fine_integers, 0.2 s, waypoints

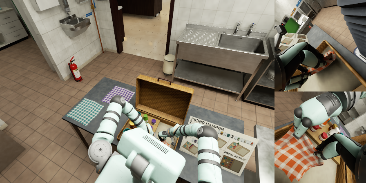R 434 53 889, 0 -2 -100, -1 100 -2, 0, tips 15 31 105, 19 42 106, 6 39 105. L 355 53 891, 1 -2 -100, -1 100 -2, 0, tips 12 -29 105, 18 -41 105, 4 -41 106. Base. Camera -110 -70 1944, 62 36 -70, 46 -89 -5
43439,5281,88929,228,-31371,390,0,1468,3060,10477,1916,4232,10563,579,3867,10471,35457,5310,89081,-125,31331,-344,0,1190,-2902,10521,1822,-4094,10515,434,-4117,10611,0,0,0

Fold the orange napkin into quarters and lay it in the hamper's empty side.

43545,6270,87872,228,-31426,567,0,1561,5265,9542,1576,2747,9886,437,3278,10123,35440,6205,88041,-125,31373,-625,23,1505,-5295,9533,1660,-2838,9919,448,-3267,10090,0,-16,0
